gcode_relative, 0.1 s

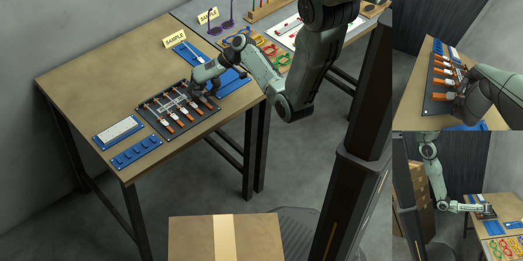R 536 -75 22, 12 12 -98, 68 71 17, 3, tips 22 40 129, 24 72 131, 8 53 89, -13 49 80. Base. Camera -288 944 1324, 43 -50 -75, -80 -60 -5

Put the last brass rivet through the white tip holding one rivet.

G91 G1 X-0.4 Y-0.3 Z5.3 A0.0 B0.0 C0.0 S2.7
M100 (index) -0.1 1.9 -0.5
